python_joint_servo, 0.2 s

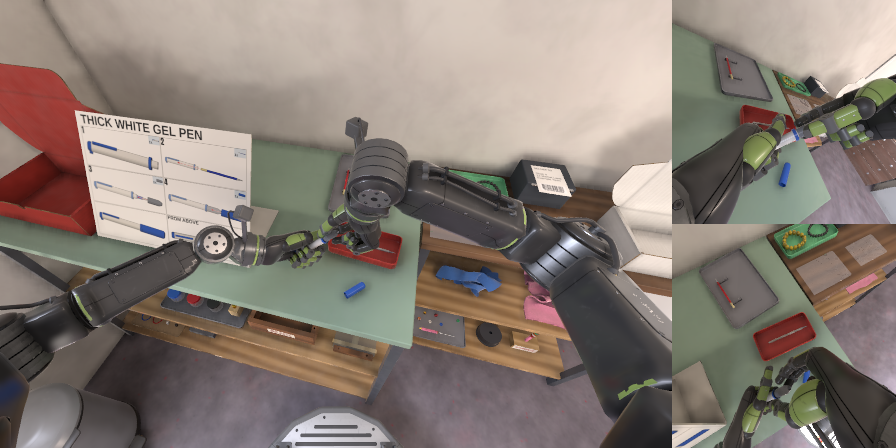R joints 66 22 -64 115 58 -104 159, 435 11 155, 12 68 -72, 33 -71 -62, 20, tips 15 29 124, 24 64 126, 6 64 125, -10 40 66, -22 40 58. L joints 42 46 -64 102 108 -35 28, 407 14 81, -46 -81 -35, -88 41 21, 0, tips 54 -100 78, 23 -46 56, 6 -44 52, -12 -42 46, -30 -42 44. Torso joints 403. Base. Head 0 49. Camera 101 2 569, 66 0 -76, 0 -100 0
right.servo_j([1.151, 0.376, -1.122, 2.004, 1.020, -1.822, 2.778])
right.gripper.move(0.020)
right.move_thumb(0.015, 0.029, 0.124)
right.move_index(0.024, 0.064, 0.126)
right.move_middle(0.006, 0.064, 0.125)
right.move_ring(-0.010, 0.040, 0.066)
right.move_little(-0.022, 0.040, 0.058)
left.servo_j([0.726, 0.795, -1.110, 1.784, 1.890, -0.614, 0.488])
left.gripper.move(0.000)
left.move_thumb(0.054, -0.100, 0.078)
left.move_index(0.023, -0.046, 0.056)
left.move_middle(0.006, -0.044, 0.052)
left.move_ring(-0.012, -0.042, 0.046)
left.move_little(-0.030, -0.042, 0.044)
torso.move(0.403)
base.move(0.000, 0.000, 0.000)
head.move(-0.001, 0.854)

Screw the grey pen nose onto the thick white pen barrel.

right.servo_j([1.148, 0.498, -1.236, 2.175, 0.763, -1.618, 2.475])
right.gripper.move(0.019)
right.move_little(-0.022, 0.040, 0.059)
left.move_index(0.023, -0.048, 0.055)
left.move_middle(0.006, -0.046, 0.052)
left.move_ring(-0.013, -0.044, 0.046)
left.move_little(-0.030, -0.043, 0.043)
head.move(-0.002, 0.853)
